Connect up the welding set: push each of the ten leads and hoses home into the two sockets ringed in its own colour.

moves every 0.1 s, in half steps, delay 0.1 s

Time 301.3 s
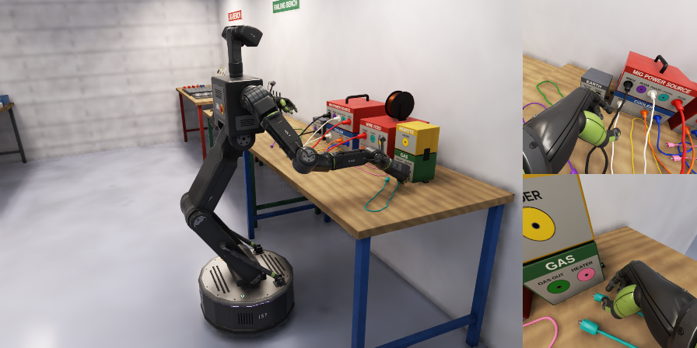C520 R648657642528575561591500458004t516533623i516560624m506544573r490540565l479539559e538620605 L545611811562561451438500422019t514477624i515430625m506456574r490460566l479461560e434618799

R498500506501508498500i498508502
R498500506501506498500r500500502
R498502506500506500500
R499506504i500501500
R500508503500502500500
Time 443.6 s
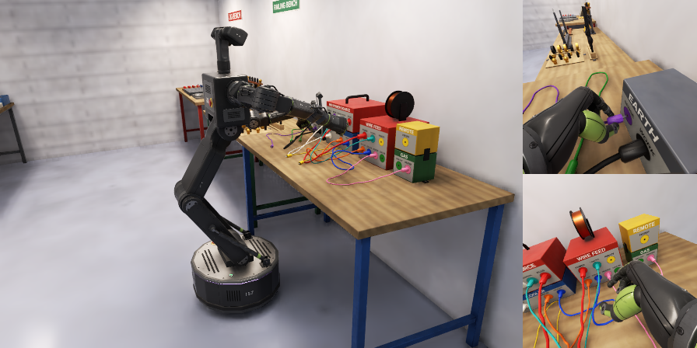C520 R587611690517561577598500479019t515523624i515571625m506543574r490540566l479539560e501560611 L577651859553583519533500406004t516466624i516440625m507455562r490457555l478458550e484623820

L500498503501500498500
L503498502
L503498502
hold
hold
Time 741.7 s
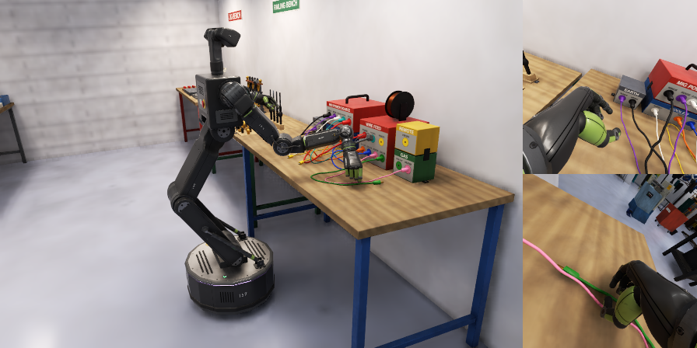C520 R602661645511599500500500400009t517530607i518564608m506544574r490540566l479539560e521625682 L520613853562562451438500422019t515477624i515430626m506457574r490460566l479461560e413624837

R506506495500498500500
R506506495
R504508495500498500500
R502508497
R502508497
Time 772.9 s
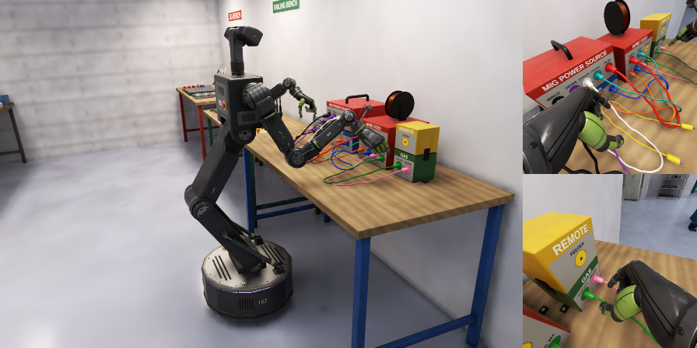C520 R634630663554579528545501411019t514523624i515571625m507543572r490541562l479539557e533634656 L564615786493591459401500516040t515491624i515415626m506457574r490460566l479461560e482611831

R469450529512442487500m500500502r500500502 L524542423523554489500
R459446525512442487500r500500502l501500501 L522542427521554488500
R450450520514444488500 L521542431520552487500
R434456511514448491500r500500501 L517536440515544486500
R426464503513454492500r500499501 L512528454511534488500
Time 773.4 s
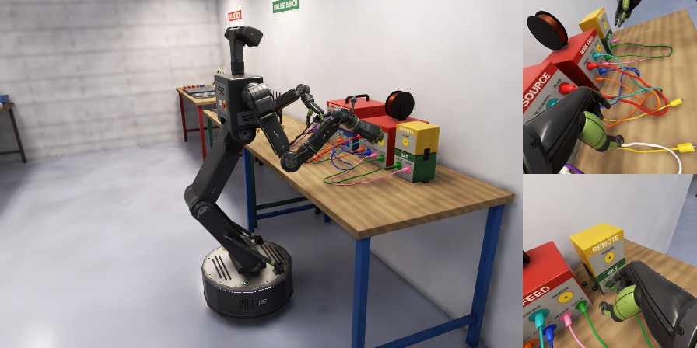C520 R624617671539569561584500447019t515523624i515571625m506543574r490541565l479539559e525634642 L571627767487598485422499563040t515491624i515415626m506457574r490460566l479461560e499611821

R430472498511462496500 L505518469507524490500
R441478496510470497500 L503508482505514494500
R460484497506478499500 L502502494502506497500
R476492499504486501500 L500500500
R488494499
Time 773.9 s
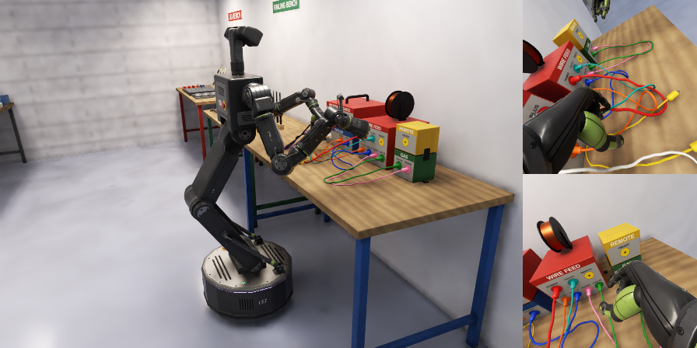C520 R607611672519562576597500476019t515523624i515571625m506543574r490540566l479539559e517633632 L574632759492600494436500577040t515491624i515415626m506457574r490460566l479461560e504612816

hold
L496498502
hold
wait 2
R498498503 L496498502
L493496502
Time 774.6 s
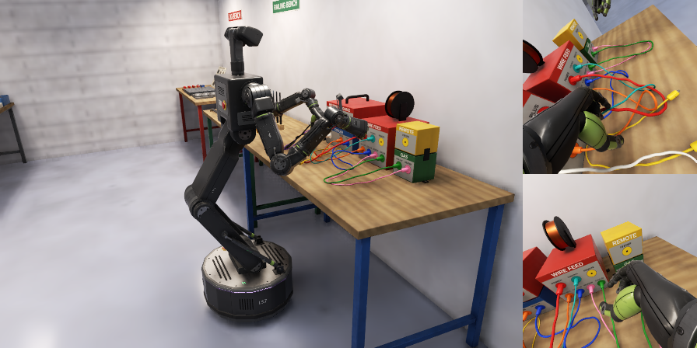C520 R606610671516561577598500479019t515523624i515571625m506543574r490540566l479539559e516632631 L574632759492599494436500577040t515491624i515415626m506457574r490460566l479461560e503612816

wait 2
R496498502
Lt500501500i500499500
Lt500506501i500493501
Lt500513500i500486500
Lt500518499i500483498
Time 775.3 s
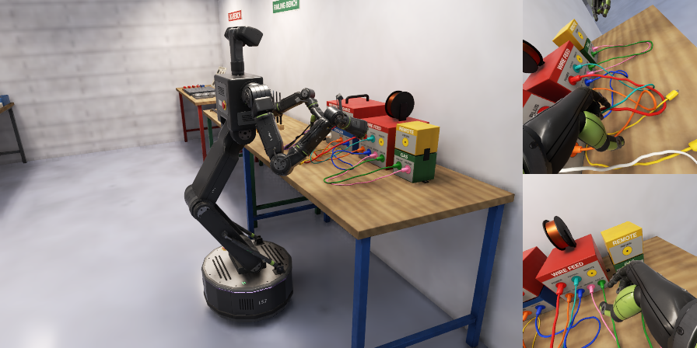C520 R605610672516561577598500479019t515523624i515571625m506543574r490540566l479539559e516632631 L573632759492599494436500577046t515495625i515410626m506457574r490460566l479461560e503612817

Lt500515498i500487497
hold
hold
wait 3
Lt500498500i500504501
L496500502t500489501i500518498
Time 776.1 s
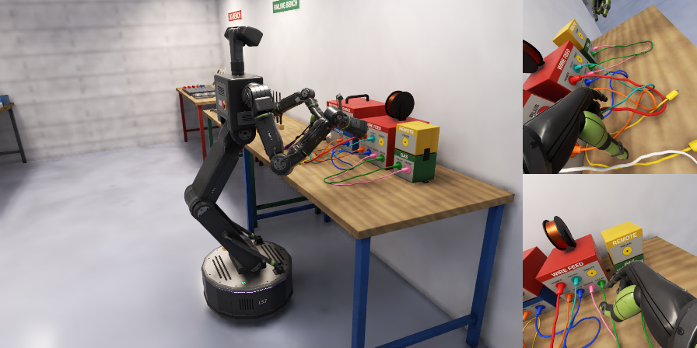C520 R605610672516561577598500479019t515523624i515571625m506543574r490540566l479539559e516632631 L573632759492599494436500577072t515512623i515395623m506457574r490460566l479461560e503612817

L496504502t500486501i500518497
L497506500t500486498i500515490
L497508500t500488492i501512485
L497508500t500487483i501511488
L499512502t501490485i502510493
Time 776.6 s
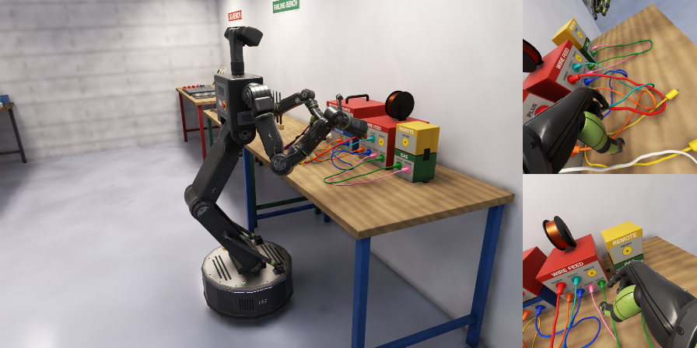C520 R605610672516561577598500479019t515523624i515571625m506543574r490540566l479539559e516632631 L573633759492599494436500577041t515494622i515419614m506457574r490460566l479461560e502613817

L497514500t501489490i501509498
L497516500t501490497i501511500
L497518500t501488499i500505500
L497522500i501504500
L498524499t500494500i500502500
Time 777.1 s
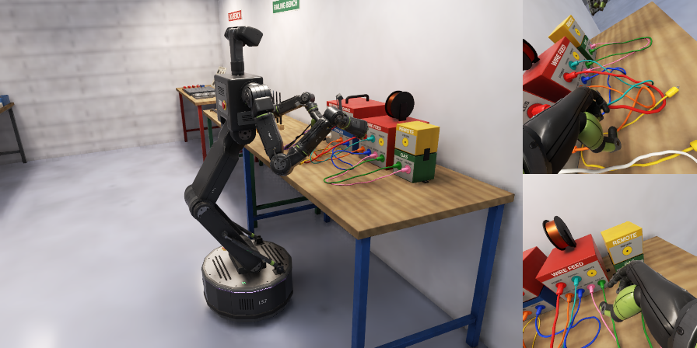C520 R605610672516561577598500479019t515523624i515571625m506543574r490540566l479539559e516632631 L573638759492599494436500577016t517476607i517434608m506457574r490460566l479461560e501614816

L498526499t500505499i501504499
L497528500t500503500i500501500
L497532500t501499500
L496534499
L497536498t500498500i500501500
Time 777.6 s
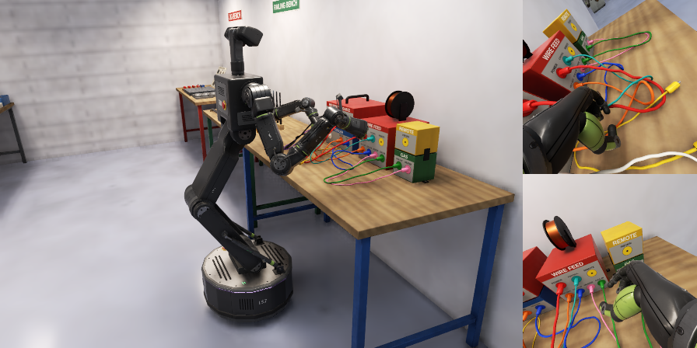C520 R605610672516561577598500479019t515523624i515571625m506543574r490540566l479539559e516632631 L573646759492599494436500577012t517474607i518437607m506457574r490460566l479461560e499617815

L498538499t500496498i501506498m500500499r500500499l500500499
L497538500t500499500i500500501m500500501r500499500l500499500
L497534500499502502500t500499500i500498501
L497524500i499496501m500500501r500500501
L496516499500500500500
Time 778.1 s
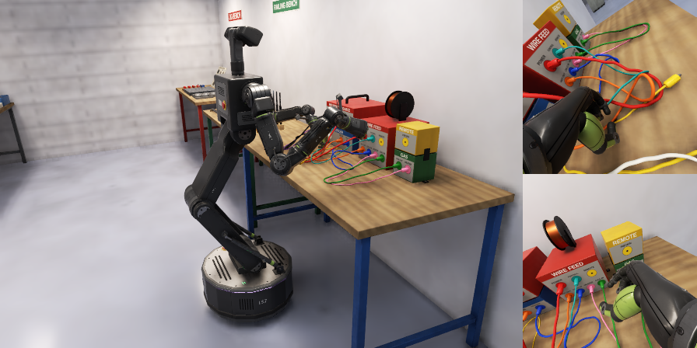C520 R605610672516561577598500479019t515523624i515571625m506543574r490540566l479539559e516632631 L573655758492599493436500577008t518470606i518438608m506457575r490459566l478461560e497620813

L496508499l500501500
hold
hold
L496502499
L494504495500496500500
L492506491500494500500
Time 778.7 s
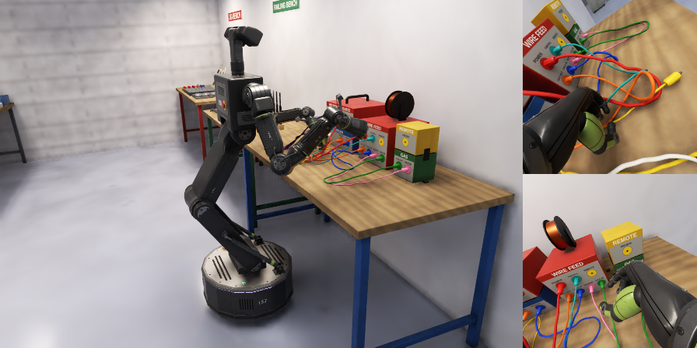C520 R605610672516561577598500479019t515523624i515571625m506543574r490540566l479539559e516632631 L573658758492599493436500577009t518470606i518436608m506457575r490460567l478461560e496621813

L490508490500494503500r500500499
L490508490500496503500
L490508490502496501500i500501500
L490508490502496501500
L490508490500496503500
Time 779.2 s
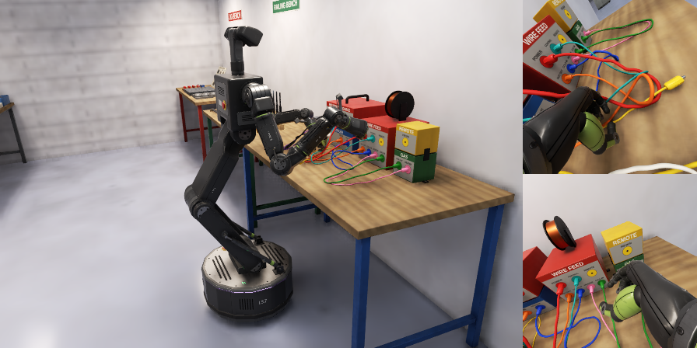C520 R605610672516561577598500479019t515523624i515571625m506543574r490540566l479539559e516632631 L572659756493599493432501573009t518470606i518436608m506457575r490460566l478461560e494623812

L490508490500494503500
L488510489m500499499
L488512489502496501500
L491510488500496500500
L492510491500496500500
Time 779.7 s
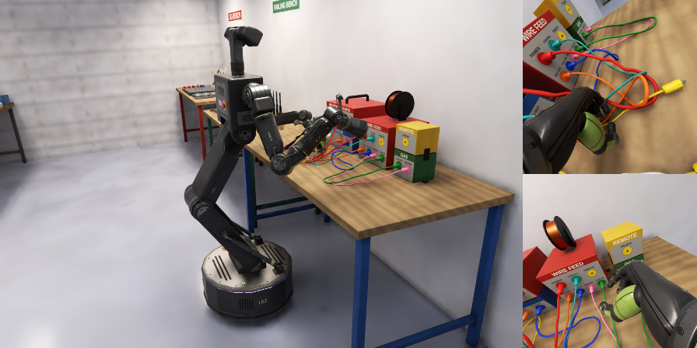C520 R605610672516561577598500479019t515523624i515571625m506543574r490540566l479539559e516632631 L571661754493599492428500569009t518470606i518436608m506456574r490460566l478461560e493624811

L492512494502498501500
L492512494m500500501
L495512494502498501500
L495514496
L495514496
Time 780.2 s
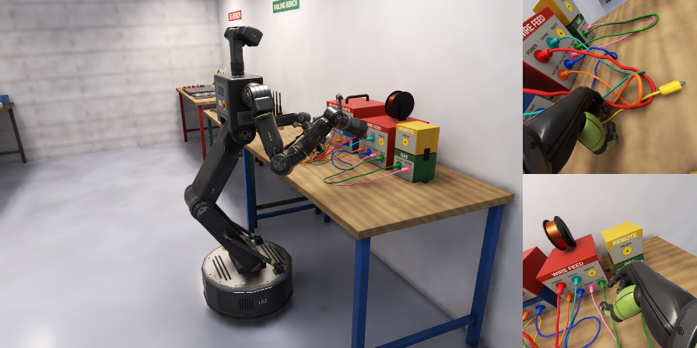C520 R605610672516561577598500479019t515523624i515571625m506543574r490540566l479539559e516632631 L570663753493599492426501567009t518470606i518436608m506456574r490460566l478461560e491626810

L496514499
L496516499
L497496500500500500500
L495492496
Li500502500
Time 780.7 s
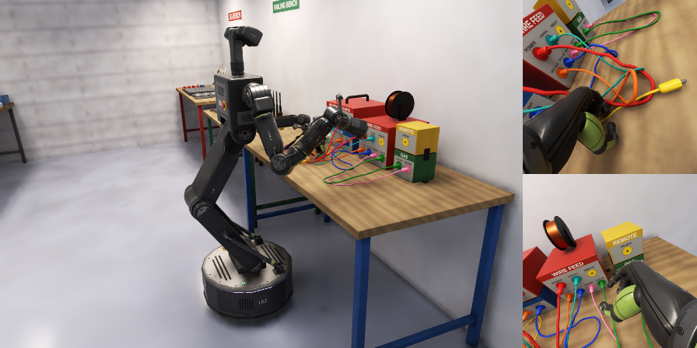C520 R605610672516561577598500479019t515523624i515571625m506543574r490540566l479539559e516632631 L570665753494599491425502567009t518470606i518436608m506456574r490460566l478461560e490626810

L497500498502502504500
L497500500
hold
L496502499
L494506498
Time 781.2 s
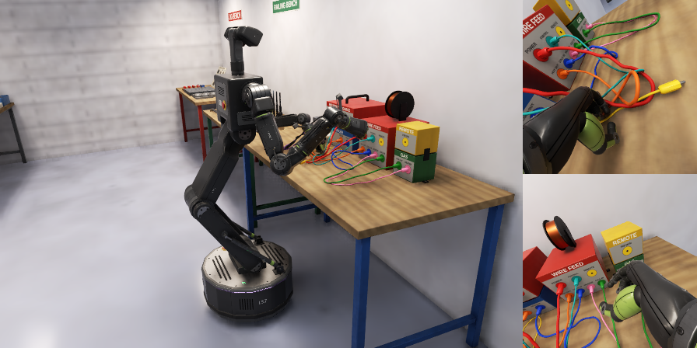C520 R605610672516561577598500479019t515523624i515571625m506543574r490540566l479539559e516632631 L570664752493599491426501567008t518470606i518437608m506456574r490460566l478461560e491626810

L494510498
Li500500501
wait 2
L496504499i500501499
L496502499
hold
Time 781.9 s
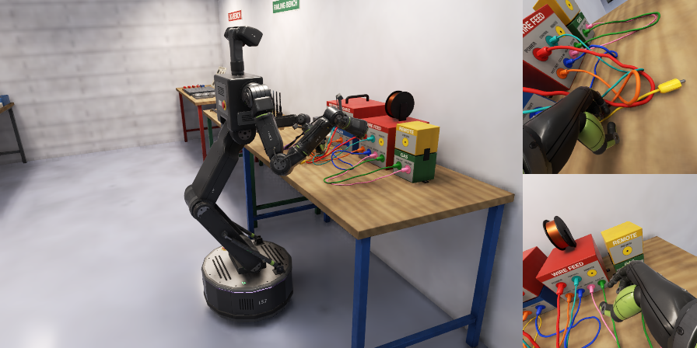C520 R605610672516561577598500479019t515523624i515571625m506543574r490540566l479539559e516632631 L570665752494599491426501567009t518470606i518437608m506456574r490460566l478461560e490626810

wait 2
Lt500495500i501505500
hold
Li501505500
Li501505500
Lt500499500i501505500
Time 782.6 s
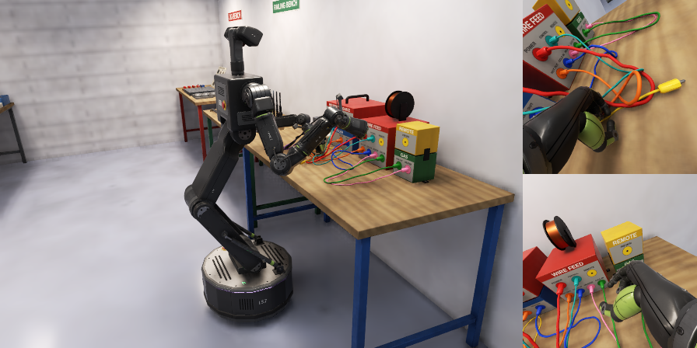C520 R605610672516561577598500479019t515523624i515571625m506543574r490540566l479539559e516632631 L570665752494599491426501567002t518465606i518440608m506456574r490460566l478461560e491626810

Lt500503500i501506499
Lt500504500i501506499
Li500505499
Li500505499
Li501504499
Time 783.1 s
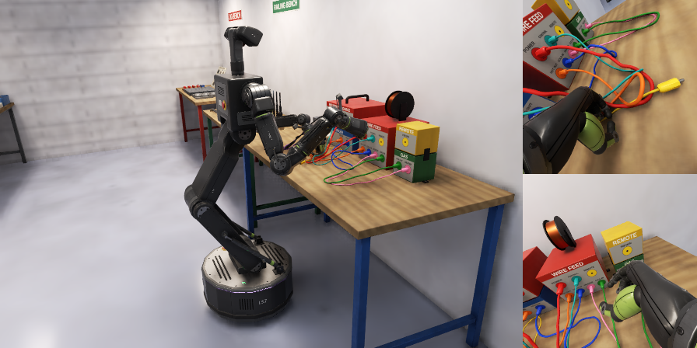C520 R605610672516561577598500479019t515523624i515571625m506543574r490540566l479539559e516632631 L570665752493599491426501567001t518468606i519448608m507456574r490460566l478461560e491626810

Li501504499
Lt500498499i500501499
Lt500496500i500502499
Lt500495501
Lt500496501i500502500
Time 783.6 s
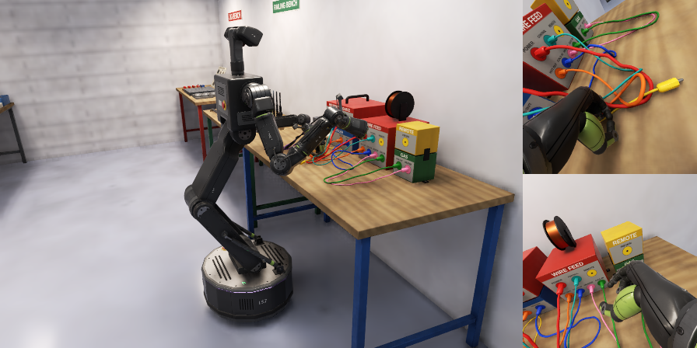C520 R605610672516561577598500479019t515523624i515571625m506543574r490540566l479539559e516632631 L569665752493599492426500567000t518466606i520451607m507456574r490460566l478461560e491626810

Lt500495500
Lt500494500
L497496500t500494499
L497490500t500494499
L499482502t500493499
L499476502
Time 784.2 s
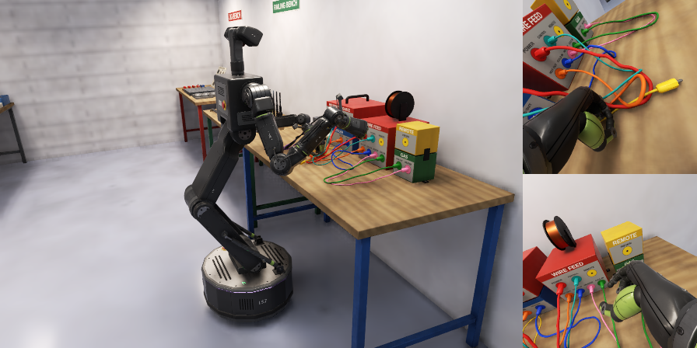C520 R605610672516561577598500479019t515523624i515571625m506543574r490540566l479539559e516632631 L569665752493599492426500567000t517461608i519450608m507456574r490460566l478461560e491626810

L500472500t501493498
L500468500t501495496i501504497
L499474502t502491494i502508495m500500497r500500498l501499498
Lt503488491i503512492r500500497l501499497
Lt503487491i503512491m500500497r500500497
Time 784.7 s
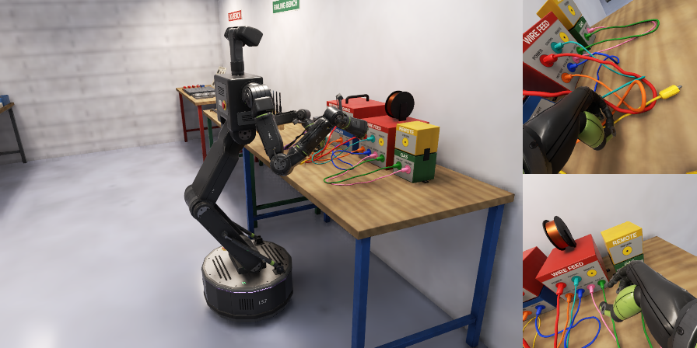C520 R605610672516561577598500479019t515523624i515571625m506543574r490540566l479539559e516632631 L569658752493599492426500567000t517459608i519449609m507456574r490460565l479461559e492625811

L499498502m500500497r500500497l501500497
Lm500500497r500500497
Lm500500497r500500497l500500498
Lm500500497r500500497l500500498
Lm500500497l500500498
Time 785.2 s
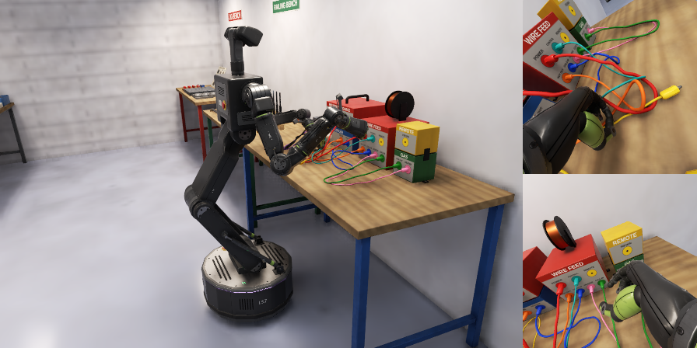C520 R605610672516561577598500479019t515523624i515571625m506543574r490540566l479539559e516632631 L569658752493599492426500567000t517458607i519449608m507456569r490460560l479460555e493625811

Lm500500497r500499497l500499498
Lm500500497l500499498
Lt502488492i502511492
Lt501495495i501504495m500500502r500501502l500500502
Lt501505498i499494498m499501507r500501504l500501503
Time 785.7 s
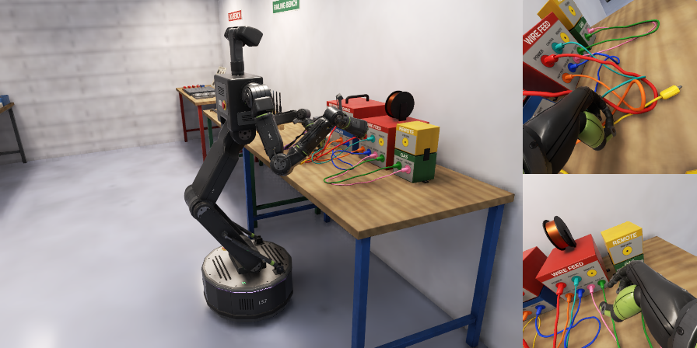C520 R605610672516561577598500479019t515523624i515571625m506543574r490540566l479539559e516632631 L569658752493599492426500567000t517458607i519449608m507456564r490459557l479459552e493625811

Lt500511501i498488500m500502508r500500508l500501507
Li498487501m500500503
Lt500507501i498489501m500500502
Li499493500m500500502r499500502
Li499496501m500500503
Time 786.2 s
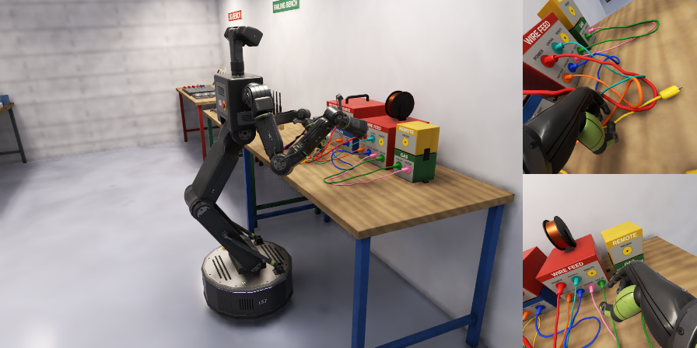C520 R605610672516561577598500479019t515523624i515571625m506543574r490540566l479539559e516632631 L569658752493599492426500567008t517469607i518436607m507457571r491460565l478461559e493625811

Lm500499502r500500501
hold
Li500501500
hold
Li500502500
Li500502500
L497498498504500498500
L495498496509498492500i500502500
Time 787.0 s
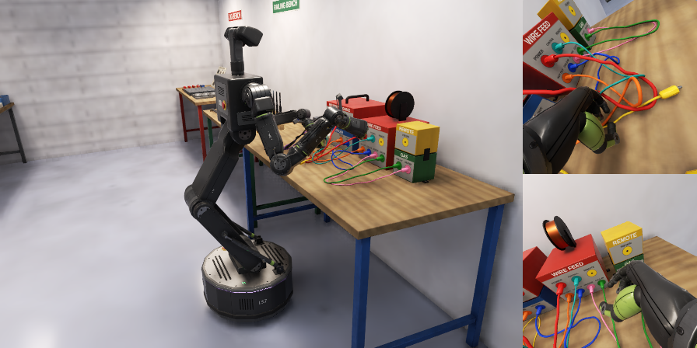C520 R605610672516561577598500479019t515523624i515571625m506543574r490540566l479539559e516632631 L569658752493599492426500567010t517470607i517435608m506456574r490460566l478460559e493625811

L495498494515498486500
L493500490520498483500
L492500487523498479500
L493500490523498479500
L494502491520498483500
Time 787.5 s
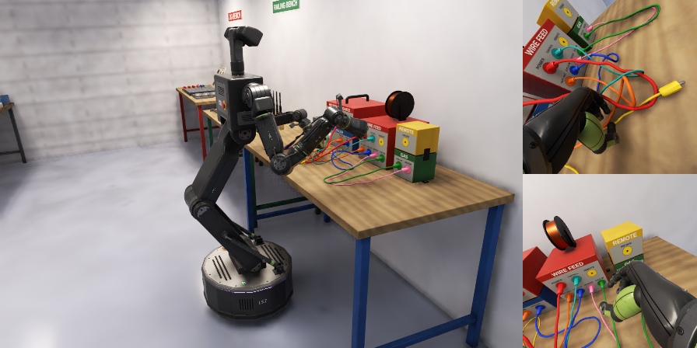C520 R605610672516561577598500479019t515523624i515571625m506543574r490540566l479539559e516632631 L569658750506600507425500566008t517470607i518437608m507456574r490460566l478460559e491626810

L498506493515498486500i500500499
L500514497
L500516500504500498500
L499510502
hold
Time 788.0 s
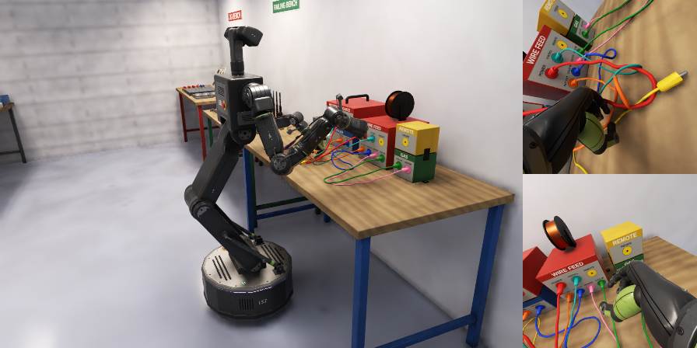C520 R605610672516561577598500479019t515523624i515571625m506543574r490540566l479539559e516632631 L570660750516597518424501564008t517470607i518437607m507456574r490460566l478460559e490628808

hold
L496504499
L496508499i500500501
L496510499
L496512499
L496516499
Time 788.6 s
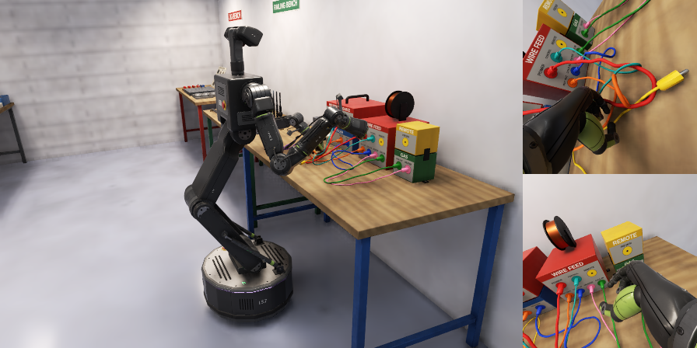C520 R605610672516561577598500479019t515523624i515571625m506543574r490540566l479539559e516632631 L570661750516597518423501564009t517470607i518436608m507456574r490460566l478460559e489628807

L494518498
L496494499502500501500
L496488499500502503500
hold
hold
